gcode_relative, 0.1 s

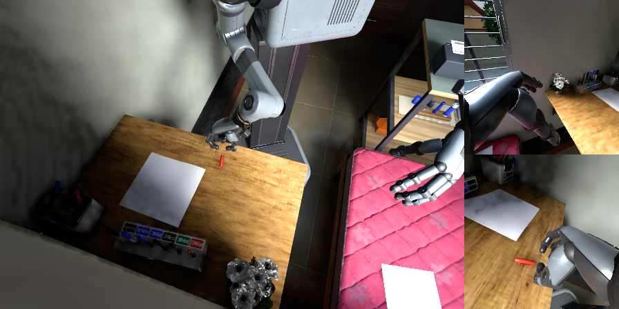R 242 -302 40, 25 -7 -97, -55 -83 -8, 10, tips 17 28 108, 26 65 109, 6 44 74, -13 40 67. L 522 46 265, -21 -60 -77, -83 52 -18, 96, tips 17 13 122, 29 -106 123, 6 -107 125, -18 -107 121. Base. Camera 686 -356 754, -50 10 -86, 21 98 -1

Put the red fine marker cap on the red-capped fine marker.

T1 G91 G1 X3.1 Y-1.4 Z-6.7 A0.0 B0.0 C0.0 S10.2
